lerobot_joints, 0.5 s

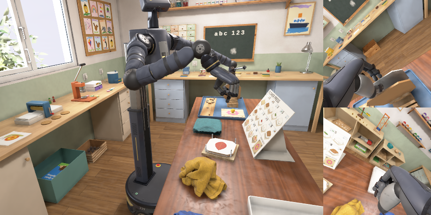R joints 39 58 -18 92 57 -78 11, 585 -444 376, 0 0 -100, 100 0 0, 0, tips 21 44 80, 17 48 125, 6 43 74, -10 40 66, -22 39 60. L joints 65 58 -98 35 66 -58 95, 474 744 160, 0 0 -100, 17 -99 0, 14, tips 15 -32 124, 23 -61 126, 6 -61 126, -10 -40 66, -21 -39 60. Torso joints 875. Base. Camera 684 -1237 629, -41 85 -34, 90 42 -5
{"right_j1.pos": 39.3, "right_j2.pos": 57.9, "right_j3.pos": -18.0, "right_j4.pos": 91.8, "right_j5.pos": 56.8, "right_j6.pos": -78.2, "right_j7.pos": 11.0, "right_grip.pos": 0, "right_thumb_x.pos": 20.8, "right_thumb_y.pos": 44.2, "right_thumb_z.pos": 80.5, "right_index_x.pos": 17.2, "right_index_y.pos": 48.0, "right_index_z.pos": 124.6, "right_middle_x.pos": 6.2, "right_middle_y.pos": 43.4, "right_middle_z.pos": 74.4, "right_ring_x.pos": -10.2, "right_ring_y.pos": 40.2, "right_ring_z.pos": 66.3, "right_little_x.pos": -21.9, "right_little_y.pos": 39.0, "right_little_z.pos": 59.8, "left_j1.pos": 64.5, "left_j2.pos": 58.4, "left_j3.pos": -98.5, "left_j4.pos": 34.9, "left_j5.pos": 65.7, "left_j6.pos": -57.7, "left_j7.pos": 94.7, "left_grip.pos": 14, "left_thumb_x.pos": 15.1, "left_thumb_y.pos": -32.5, "left_thumb_z.pos": 124.3, "left_index_x.pos": 23.4, "left_index_y.pos": -61.1, "left_index_z.pos": 125.8, "left_middle_x.pos": 6.0, "left_middle_y.pos": -61.3, "left_middle_z.pos": 125.7, "left_ring_x.pos": -9.8, "left_ring_y.pos": -40.0, "left_ring_z.pos": 65.9, "left_little_x.pos": -20.8, "left_little_y.pos": -38.9, "left_little_z.pos": 59.6, "t1.pos": 874.9, "forward.pos": 0.0, "left.pos": 0.0, "turn_left.pos": 0.0}

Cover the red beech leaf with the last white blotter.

{"right_j1.pos": 39.3, "right_j2.pos": 57.9, "right_j3.pos": -18.0, "right_j4.pos": 91.8, "right_j5.pos": 56.8, "right_j6.pos": -78.2, "right_j7.pos": 10.9, "right_grip.pos": 0, "right_thumb_x.pos": 20.7, "right_thumb_y.pos": 44.1, "right_thumb_z.pos": 80.4, "right_index_x.pos": 16.9, "right_index_y.pos": 47.8, "right_index_z.pos": 124.7, "right_middle_x.pos": 6.1, "right_middle_y.pos": 43.8, "right_middle_z.pos": 74.0, "right_ring_x.pos": -10.4, "right_ring_y.pos": 39.6, "right_ring_z.pos": 67.0, "right_little_x.pos": -21.8, "right_little_y.pos": 39.0, "right_little_z.pos": 59.7, "left_j1.pos": 63.5, "left_j2.pos": 57.4, "left_j3.pos": -98.2, "left_j4.pos": 33.0, "left_j5.pos": 66.1, "left_j6.pos": -56.8, "left_j7.pos": 94.2, "left_grip.pos": 6, "left_thumb_x.pos": 15.1, "left_thumb_y.pos": -37.5, "left_thumb_z.pos": 124.3, "left_index_x.pos": 23.4, "left_index_y.pos": -55.1, "left_index_z.pos": 125.8, "left_middle_x.pos": 6.0, "left_middle_y.pos": -55.3, "left_middle_z.pos": 125.7, "left_ring_x.pos": -9.9, "left_ring_y.pos": -39.9, "left_ring_z.pos": 65.2, "left_little_x.pos": -20.5, "left_little_y.pos": -38.9, "left_little_z.pos": 59.7, "t1.pos": 874.9, "forward.pos": -0.2, "left.pos": 0.0, "turn_left.pos": 0.0}
